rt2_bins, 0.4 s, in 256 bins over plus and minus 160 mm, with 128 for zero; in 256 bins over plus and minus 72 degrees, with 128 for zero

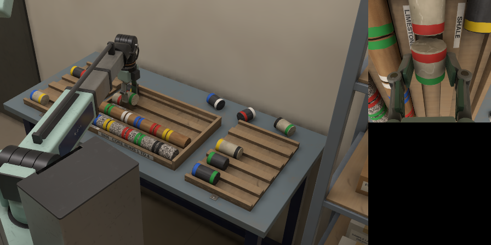R 347 -624 50, 0 0 -100, 11 -99 0, 47. Base. Camera -827 426 1082, 52 -61 -60, -76 -65 1

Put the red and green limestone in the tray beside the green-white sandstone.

0 131 128 113 128 128 128 163 128 128 128
